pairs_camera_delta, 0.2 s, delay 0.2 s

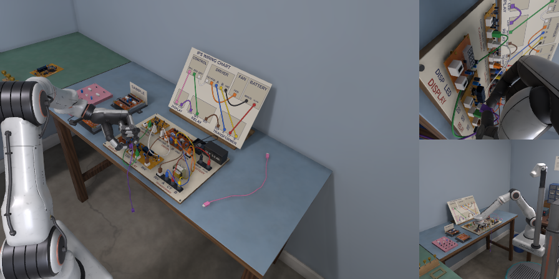R -308 30 1175, 52 85 2, 68 -43 59, 0, tips 26 51 155, 26 80 157, 9 64 88, -15 61 79, -31 60 72. Base. Camera 1719, 11 -74 -66

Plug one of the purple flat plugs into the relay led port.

thumb thumb_x=+1 thumb_y=+5 thumb_z=-2 index index_x=+1 index_y=-6 index_z=-4 middle middle_x=+0 middle_y=+0 middle_z=+0 ring ring_x=+0 ring_y=+0 ring_z=-1 little little_x=+1 little_y=+0 little_z=+0
